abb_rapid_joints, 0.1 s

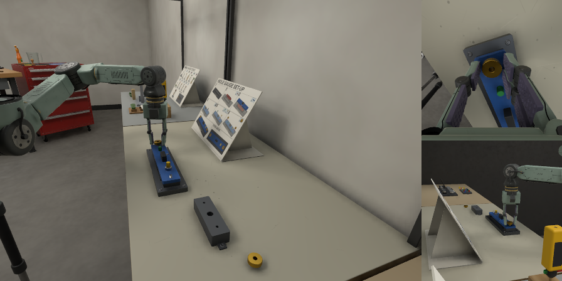R joints -60 110 81 110 68 91 -114, 673 16 866, 0 0 -100, 89 -46 0, 34. Torso joints 544. Camera 425 -815 1206, 47 80 -37, 86 -50 2
MoveAbsJ [-60.4,109.8,80.9,109.6,68.1,91.5,-113.8], vmax, fine, tool0;
g_MoveTo 34.3;
Set_torso [543.7];

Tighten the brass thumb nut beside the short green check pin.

MoveAbsJ [-60.5,110.4,81.4,109.8,67.9,90.9,-143.6], vmax, fine, tool0;
Set_torso [544.7];
